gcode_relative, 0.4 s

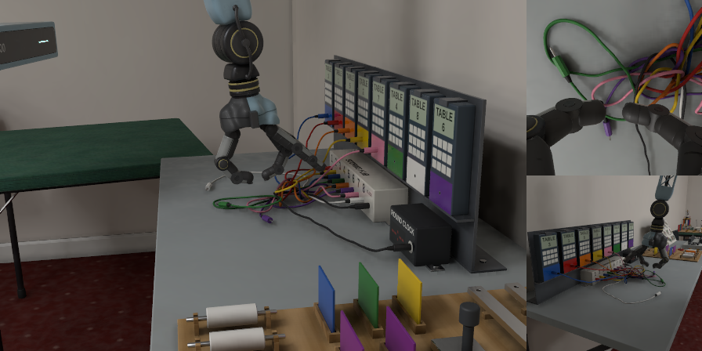R 637 17 65, 11 3 -99, 96 26 12, 17, tips 0 -21 158, 30 124 157, 0 19 160, -30 125 157. Base. Camera 705 -1193 411, -5 96 -27, 100 4 -3

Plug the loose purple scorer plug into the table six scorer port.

G91 G1 X5.2 Y-36.5 Z-29.2 A-0.8 B2.9 C-0.6 S16.5
